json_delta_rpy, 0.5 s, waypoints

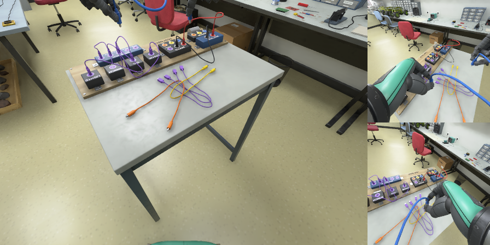R 634 -15 269, 10 40 -91, 97 -25 0, 0, tips 14 37 124, 16 59 125, 7 45 63, -10 42 56, -22 41 51. L 616 166 264, 2 -54 -84, -100 0 -3, 0, tips 14 -36 124, 16 -57 126, 7 -44 64, -10 -42 57, -22 -41 52. Base. Head 0 40. Camera 161 0 401, 64 0 -77, 0 -100 0

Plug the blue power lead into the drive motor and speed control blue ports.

{"right": {"position": {"x": 0.8, "y": -0.2, "z": -0.4}, "rotation": {"roll": 0.0, "pitch": 0.1, "yaw": 0.0}, "thumb": {"thumb_x": 1.1, "thumb_y": 6.0, "thumb_z": -1.7}, "index": {"index_x": 0.9, "index_y": -6.1, "index_z": -1.9}, "middle": {"middle_x": 0.0, "middle_y": 0.0, "middle_z": 0.1}, "ring": {"ring_x": -0.7, "ring_y": -0.1, "ring_z": -0.1}, "little": {"little_x": 0.5, "little_y": -0.4, "little_z": 0.5}}, "left": {"position": {"x": 0.8, "y": -0.2, "z": -0.3}, "rotation": {"roll": 0.0, "pitch": 0.1, "yaw": 0.0}, "thumb": {"thumb_x": 2.1, "thumb_y": -9.9, "thumb_z": -3.0}, "index": {"index_x": 1.4, "index_y": 9.8, "index_z": -3.0}, "middle": {"middle_x": 0.0, "middle_y": 0.0, "middle_z": -0.1}, "ring": {"ring_x": -0.3, "ring_y": 0.5, "ring_z": -0.3}, "little": {"little_x": 0.4, "little_y": 0.0, "little_z": -0.1}}, "base": {"forward": 63.1, "left": -67.1, "turn_left": 6.5}, "head": {"pan": 0.2, "tilt": -0.1}}
